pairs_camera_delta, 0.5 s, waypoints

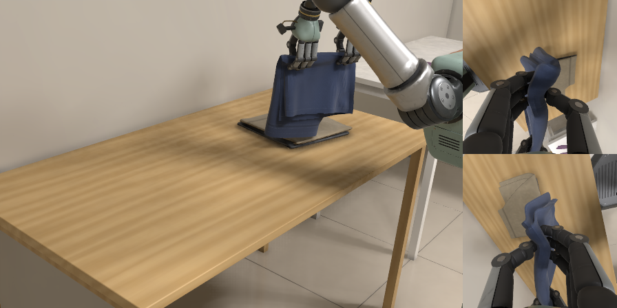R 338 -291 1806, -18 79 59, 44 60 -67, 5, tips 0 -8 142, 23 9 145, 0 15 146, -23 10 145. L 187 -264 1731, -17 79 59, -42 -60 68, 4, tips 0 8 141, 23 -9 145, 0 -14 146, -23 -10 145. Base. Camera 721, 6 -92 -39

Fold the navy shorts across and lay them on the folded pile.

R: position x=+0 y=+0 z=+1 rotation rx=+0.1 ry=+0.1 rz=+0.1 grip=-5 thumb thumb_x=+0 thumb_y=+21 thumb_z=-13 index index_x=+0 index_y=-9 index_z=-4 middle middle_x=+0 middle_y=-16 middle_z=-6 ring ring_x=+0 ring_y=-12 ring_z=-5 | L: position x=-1 y=+0 z=+0 rotation rx=+0.0 ry=-0.1 rz=+0.0 grip=-4 thumb thumb_x=+0 thumb_y=-19 thumb_z=-11 index index_x=+0 index_y=+11 index_z=-5 middle middle_x=+0 middle_y=+15 middle_z=-6 ring ring_x=+0 ring_y=+11 ring_z=-5 | base forward=+0 left=+0 turn_left=+0.0
